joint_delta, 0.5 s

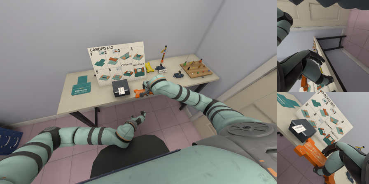R joints 30 43 -38 128 59 -114 97, 419 -165 143, 0 0 -100, 100 0 0, 37, tips 13 14 104, 18 64 105, 3 64 105. L joints 45 22 -90 117 6 -78 38, 310 -79 64, 72 1 -69, -6 100 -5, 48, tips 13 -9 105, 18 -70 106, 4 -70 105. Torso joints 308. Base. Head -15 51. Camera 97 -21 627, 56 -16 -82, -26 -97 2

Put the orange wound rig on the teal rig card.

R505495497496502493503485t500507499i500496499m500497499 L500504500503500501500499t500500500i500500500m500500500 B525541501
